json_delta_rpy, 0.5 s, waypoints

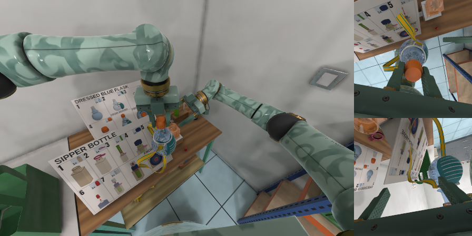R 507 -51 1087, -29 86 -41, -95 -32 0, 100. L 388 12 1178, -1 1 -100, -1 -100 -1, 35. Base. Camera 122 -10 1461, 70 -8 -71, -12 -99 0

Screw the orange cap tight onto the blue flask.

{"right": {"position": {"x": -0.4, "y": 0.3, "z": 0.5}, "rotation": {"roll": -0.1, "pitch": 0.2, "yaw": -0.3}}, "left": {"position": {"x": -0.7, "y": 0.1, "z": 0.0}, "rotation": {"roll": -0.1, "pitch": 0.3, "yaw": -0.5}, "grip": 0.24}, "base": {"forward": -3.1, "left": 4.3, "turn_left": 0.1}}
